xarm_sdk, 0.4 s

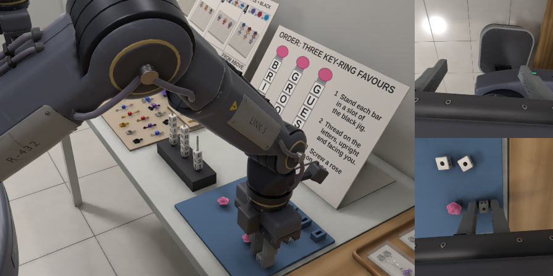R 541 -208 23, 0 1 -100, 9 -100 -1, 20. L 262 216 230, 0 0 -100, 0 -100 0, 110. Base. Camera 230 -654 615, 35 75 -56, 91 -42 0
right.set_servo_cartesian([541.3, -208.1, 22.6, -179.7, 0.1, 4.9])
right.set_gripper_position(158)
left.set_servo_cartesian([261.5, 216.4, 230.2, -180.0, 0.1, 0.0])
left.set_gripper_position(850)
base.move(0.0, 0.0, 0.0)

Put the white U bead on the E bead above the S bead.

right.set_servo_cartesian([541.3, -207.6, 22.9, -179.7, 0.1, 4.9])
right.set_gripper_position(57)
